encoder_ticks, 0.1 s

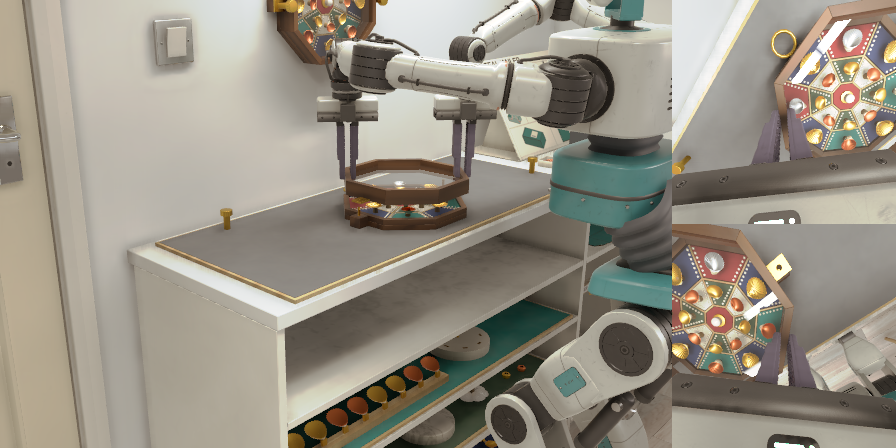R joints 115 4 -112 97 114 -69 126, 386 34 99, 0 0 -100, -68 -73 0, 12. L joints 98 33 -99 74 98 -87 -3, 559 218 98, 0 0 -100, -69 -73 0, 12. Torso joints 257. Base. Camera -614 1419 550, 67 -67 -32, -71 -71 -1
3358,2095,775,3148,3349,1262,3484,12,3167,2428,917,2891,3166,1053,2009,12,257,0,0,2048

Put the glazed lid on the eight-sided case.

3354,2089,775,3146,3346,1267,3493,0,3166,2427,915,2892,3160,1057,2005,0,257,0,0,2048
